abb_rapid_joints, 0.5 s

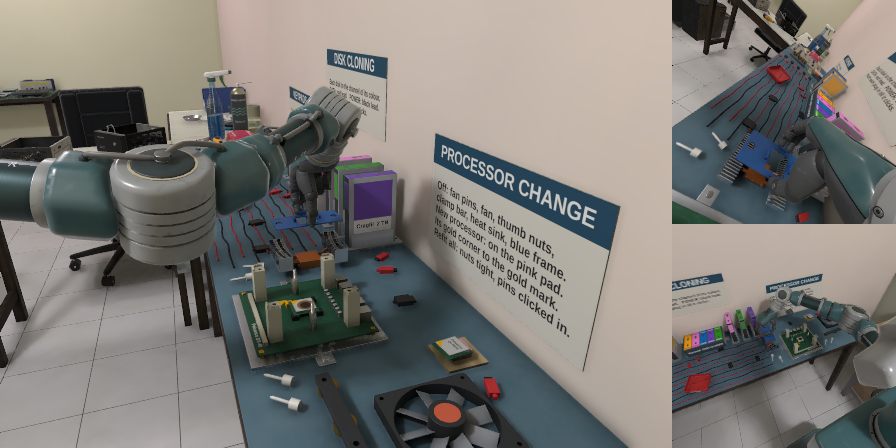R joints 81 23 -75 65 106 -70 -50, 626 24 104, 1 3 -100, 5 100 3, 46, tips 15 17 124, 24 77 125, 6 77 125, -10 42 56, -22 42 51. Torso joints 608. Base. Camera 371 -773 429, 34 86 -38, 93 -37 -1
MoveAbsJ [81.1,22.6,-74.9,65.5,105.8,-70.4,-49.8], vmax, fine, tool0;
g_MoveTo 45.6;
Set_thumb [15.2,16.5,124.1];
Set_index [24.1,77.1,125.2];
Set_middle [6.5,77.1,125.1];
Set_ring [-10.1,41.9,56.1];
Set_little [-22.0,42.1,51.0];
Set_torso [607.7];
Set_base [0.0,0.0,0.0];

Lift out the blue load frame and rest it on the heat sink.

MoveAbsJ [76.6,22.3,-75.1,64.7,103.7,-67.3,-52.4], vmax, fine, tool0;
g_MoveTo 31.2;
Set_thumb [15.9,29.2,122.2];
Set_index [23.5,70.6,124.5];
Set_middle [6.4,70.7,123.2];
Set_ring [-10.2,42.1,56.0];
Set_little [-21.5,41.7,51.3];
Set_base [0.1,0.0,0.0];
